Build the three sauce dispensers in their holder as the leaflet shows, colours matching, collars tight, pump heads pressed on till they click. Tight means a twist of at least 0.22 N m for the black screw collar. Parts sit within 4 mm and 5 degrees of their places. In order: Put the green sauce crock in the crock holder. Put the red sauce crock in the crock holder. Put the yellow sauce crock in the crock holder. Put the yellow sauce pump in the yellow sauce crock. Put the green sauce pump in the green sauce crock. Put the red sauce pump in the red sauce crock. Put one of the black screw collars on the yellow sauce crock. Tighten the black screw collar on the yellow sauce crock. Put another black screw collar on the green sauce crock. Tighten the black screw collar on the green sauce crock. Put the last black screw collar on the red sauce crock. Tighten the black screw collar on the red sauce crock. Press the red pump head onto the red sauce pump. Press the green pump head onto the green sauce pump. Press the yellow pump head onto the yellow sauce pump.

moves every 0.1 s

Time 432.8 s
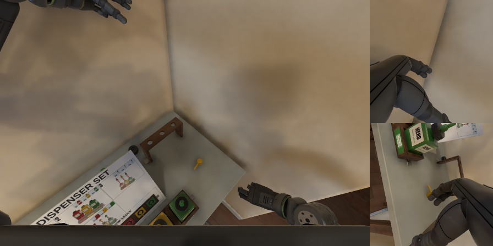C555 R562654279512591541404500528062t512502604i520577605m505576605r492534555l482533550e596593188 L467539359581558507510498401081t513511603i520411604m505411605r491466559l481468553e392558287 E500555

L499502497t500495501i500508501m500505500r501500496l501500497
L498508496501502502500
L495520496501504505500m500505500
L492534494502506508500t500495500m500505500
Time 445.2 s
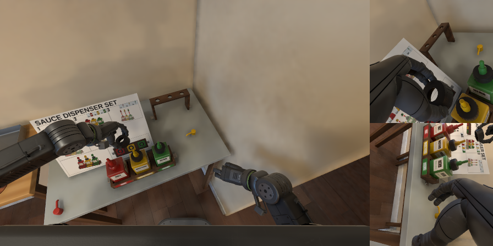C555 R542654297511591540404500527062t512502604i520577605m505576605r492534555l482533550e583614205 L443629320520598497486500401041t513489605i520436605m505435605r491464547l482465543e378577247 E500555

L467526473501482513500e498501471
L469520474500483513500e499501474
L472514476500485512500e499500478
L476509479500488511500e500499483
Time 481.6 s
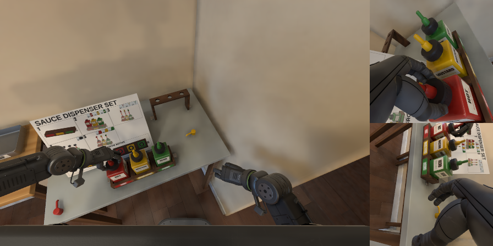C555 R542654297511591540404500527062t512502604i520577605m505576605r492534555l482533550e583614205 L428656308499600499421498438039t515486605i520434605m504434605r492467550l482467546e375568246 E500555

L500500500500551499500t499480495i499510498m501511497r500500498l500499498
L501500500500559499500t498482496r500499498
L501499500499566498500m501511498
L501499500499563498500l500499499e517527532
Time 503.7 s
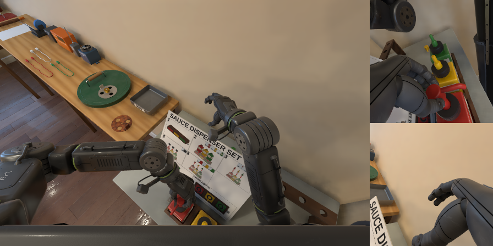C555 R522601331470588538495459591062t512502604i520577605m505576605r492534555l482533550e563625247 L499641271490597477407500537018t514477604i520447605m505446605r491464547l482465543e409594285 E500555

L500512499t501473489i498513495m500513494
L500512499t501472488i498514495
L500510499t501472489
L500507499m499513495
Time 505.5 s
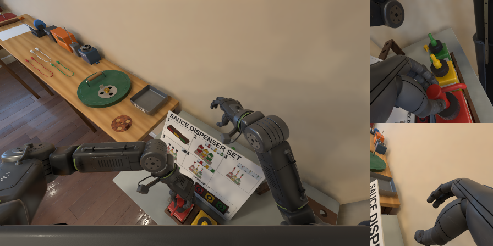C555 R531608332477591534477461589047t513511604i520571605m505571605r492534555l482533550e581621246 L499642271490597477407500538023t515479605i519444605m504444605r491464547l482465543e409594284 E500555

R552550508501472476500e574462492 L501496499t499508500i500491500m500491500r500502502l500501503
R551556508501470474500e565459496 L500490499t498514499i500486500m500487500r500501503
R547561507500470474500 L499480499501499500500t498511500i500488500m501488500r500502506l500502505
R543564507501470473500 L496470500r500500504
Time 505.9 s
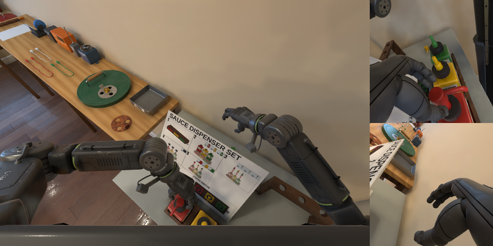C555 R548626335494595530439473574049t512508604i520570605m505571605r492534555l482533550e603608244 L498639271490597477407500537046t513491604i519432605m504432606r491465550l481466546e408593285 E500555

R539567506500472475500 L490464504504496500500r500500502l500500503
R535569505501475477500 L481465510508493500500r500500502l501500501
R528572503501479481500 L470475517513489499500l501500501
R520574501501484486500 L460491523518485499500t500499500l501500501
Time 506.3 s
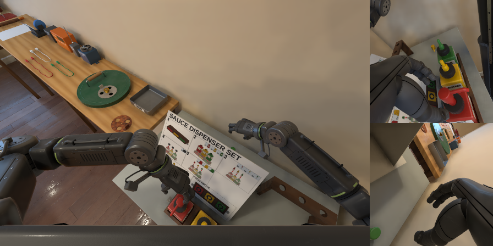C555 R559647337509595530416491554050t512508604i520570605m505571605r492534555l482533550e610601248 L495629274491598482405498532051t512493605i520430605m505429605r492466553l482467548e402587284 E500555

R511572500500490491500 L453509528522481498500r500500502l500500501
R505567499500495495500 L449524529525478498500l500500501
R501555499 L450536529526477498500
R499541498 L453545527527477499500
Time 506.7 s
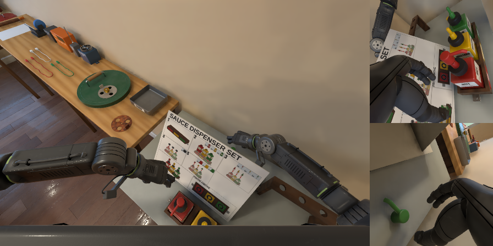C555 R564673338515594532410500544050t512508604i520570605m505571605r492534555l482533550e605605251 L478633286496600509400495506050t512492605i520430605m505429605r492466555l482467550e386580268 E500555

R499526499 L458549524526478499500
L464547520524481499500
L471539514520485500500
L479529509515489500500
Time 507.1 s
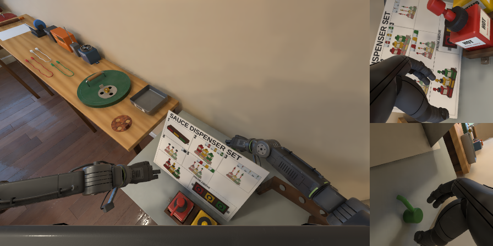C555 R564679338515594532410500544050t512508604i520570605m505571605r492534555l482533550e602608252 L466649295492594534402498481050t512492605i520430605m505429605r492466555l482467550e381580254 E500555

L487519505509493500500
L494510502505496500500
hold
hold
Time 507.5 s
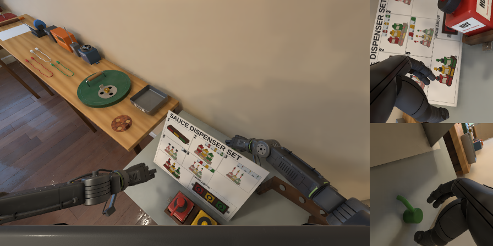C555 R564679338515593532410500544050t512508604i520570605m505571605r492534555l482533550e602608252 L462653296490591541403500475050t512492605i520430605m505429605r492466555l482467550e381582250 E500555

hold
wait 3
R499499499 L499500499
hold
hold
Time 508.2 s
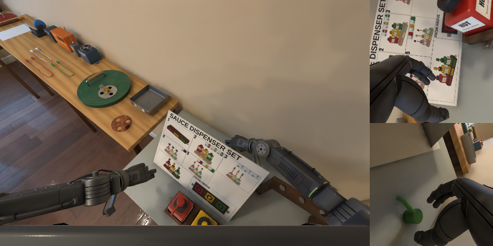C555 R564679338515593532410500544050t512508604i520570605m505571605r492534555l482533550e602608252 L462653296489591541403500475050t512492605i520430605m505429605r492466555l482467550e380582250 E500555

hold
R500506499t500503500i500497500m500497500
R500513499t500509500i500491500m500492500
R499519499t500512500i500488500m500488500
R499520499500500499500t500512500i500488500m500488500
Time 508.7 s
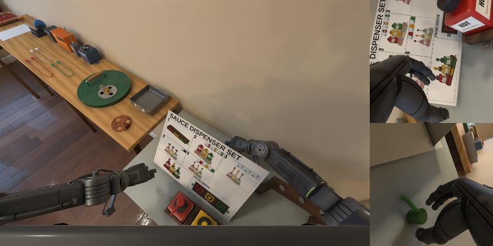C555 R564683338515594532410500544035t512515604i520563605m505564605r492534555l482533550e600609253 L462653296489591541403500475050t512492605i520430605m505429605r492466555l482467550e380582250 E500555

R499514499t500510500i500489500m500488500
Rt500508500i500495500m500495500
Rt500498500
R501501499t501509497i499495498m500496498r500500499
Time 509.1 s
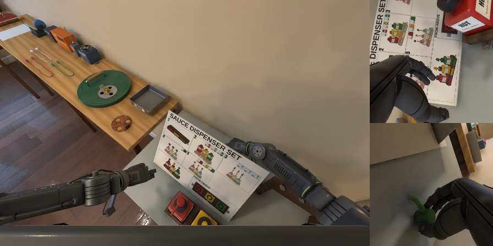C555 R563686338516593532410500544021t512521605i520555606m505555606r492534555l482533550e599610254 L462653296489591541403500475050t512492605i520430605m505429605r492466555l482467550e381582250 E500555

Rt503520493i498490497m500491496r500500497l501500498
Rt504529489i498487495m499487494
Rt504527489
Rt503527489i498485495m499486494r500500498l501500498
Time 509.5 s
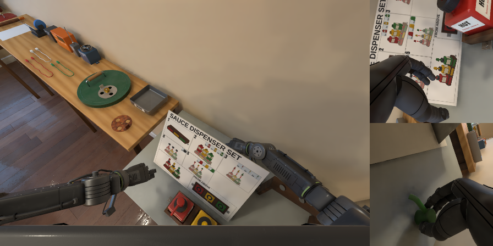C555 R563686338516593532410500544018t512523604i520554605m505554605r492534553l482533548e598610254 L462653296489591541403500475050t512492605i520430605m505429605r492466555l482467550e381582250 E500555

Rr500500498
Rr500500498l500500498
hold
Rt503526490m501487495r500500498l500500498
R500496499t503524491i497487496m501488495r500500498
R499490499499501501500r500500498l500501498
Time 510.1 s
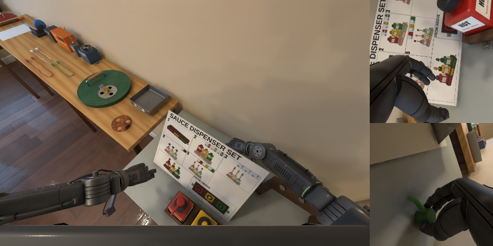C555 R563686338516593532410501544018t512523604i520554605m506554605r492534549l482533544e599610254 L462653296489591541403500475050t512492605i520430605m505429605r492466555l482467550e381582250 E500555

R498478499497503503500t503522492i498488496m499488495r500501498
R495464498495505505500t503521493i498488496m499489496e510494494
R492450497492508508500t503520493i499489496m499490496l500501499
R489438496489511511500r499501499
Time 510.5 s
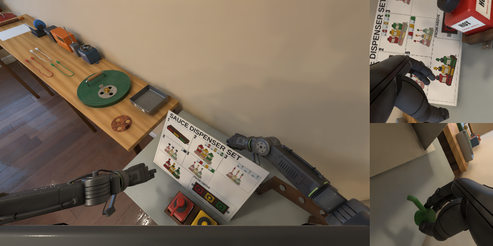C555 R561674337512596525413498549018t512523604i520554605m505554605r492534548l482535543e602608252 L462653296489591541403500475050t512492605i520430605m505429605r492466555l482467550e380582249 E500555

R487430497487513513500t502519494
R487426497485514514500i498490497
R486425496485515514500t503520493i498489497r500501500
R485424496484515515500t503521493
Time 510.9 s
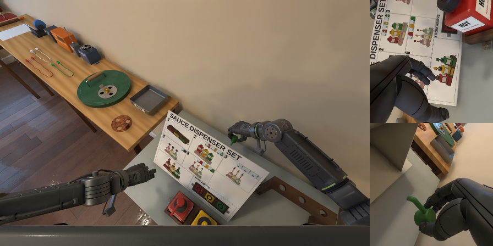C555 R557650336499600508423494564018t512523604i521554605m505554605r491535547l482535543e607603252 L462653296489591541403500475050t512492605i520430605m505429605r492466555l482467550e380582249 E500555

R484425495484515515500
R482425494484514515500
R481426493484514515500
R479426493484514515500e508480522
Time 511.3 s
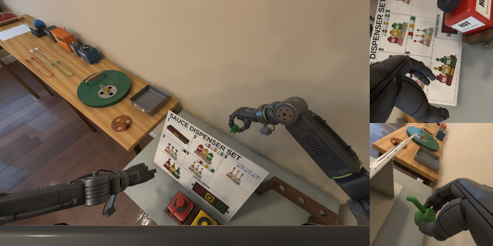C555 R550625334482598492436495577018t512523604i521553606m505554605r492536547l482535543e610599256 L462653296489591541403500475050t512492605i520430605m505429605r492466555l482467550e380582249 E500555

R479431493485514514500e513471523
R481438493486512513500e516466522
R484450494489510511500e512471518
R488463495492508509500e508478513
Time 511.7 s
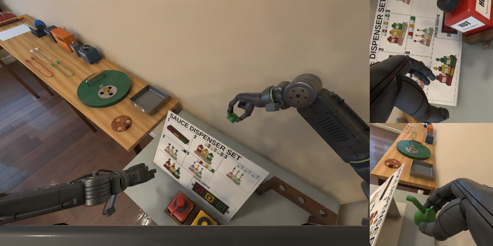C555 R544605332468593481448499585018t512523604i521553606m505554605r492536547l482535543e614589263 L462654296489591541403500475050t512492605i520430605m505429605r492466555l482467550e381582249 E500555

R492476496495505506500e505485508
hold
hold
hold
hold
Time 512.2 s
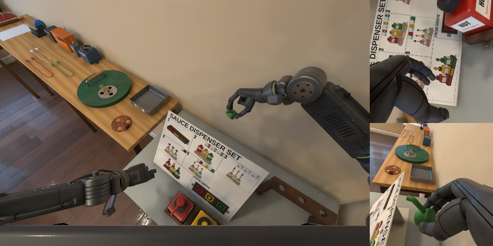C555 R542601331463591480451500587018t512523604i521553606m505554605r492536547l482535543e615585265 L462654296489591541403500475050t512492605i520430605m505429605r492466555l482467550e380582249 E500555

hold
R500499499t503520494 B497505497
B492513491
B487522484
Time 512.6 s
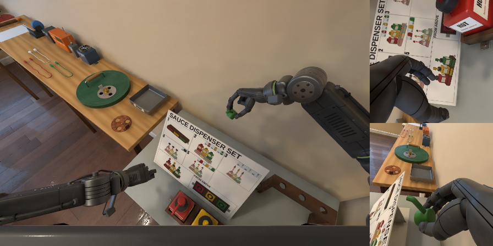C555 R541601331463590479451500587018t512523604i521553606m505554605r492536547l482535543e615585265 L461654296489591541403499475050t512492605i520430605m505429605r492466555l482467550e380582248 E500555

B482530478
B478539472
Rt503518494i497490496m500491496 B474546467
B470552463
